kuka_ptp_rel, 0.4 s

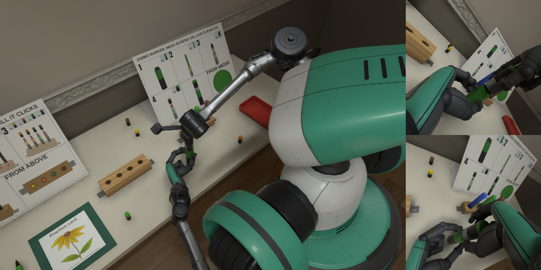R joints 115 9 -109 104 -106 93 -51, 460 25 924, 0 0 -100, 82 -57 0, 37, tips 15 20 124, 24 72 126, 6 72 125, -10 41 62, -21 39 56. L joints -10 13 -13 114 90 -21 9, 456 31 868, 26 -97 0, -97 -26 0, 23, tips 16 -28 124, 25 -65 125, 8 -65 125, -11 -43 56, -22 -42 51. Torso joints 229. Base. Camera -38 385 1663, 50 -42 -75, -66 -75 -1

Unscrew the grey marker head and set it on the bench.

R: PTP_REL {A1 -8.37, A2 -10.29, A3 4.98, A4 -25.64, A5 17.12, A6 18.60, A7 33.13}
R: GRIP(35.8)
R: SET_thumb({thumb_x 0.1, thumb_y 0.9, thumb_z -0.2})
R: SET_ring({ring_x 0.1, ring_y -0.3, ring_z 2.2})
R: SET_little({little_x -0.5, little_y -0.2, little_z 2.7})
L: PTP_REL {A1 0.00, A2 -0.07, A3 -0.03, A4 -0.15, A5 0.14, A6 -0.01, A7 -0.25}
L: GRIP(8.0)
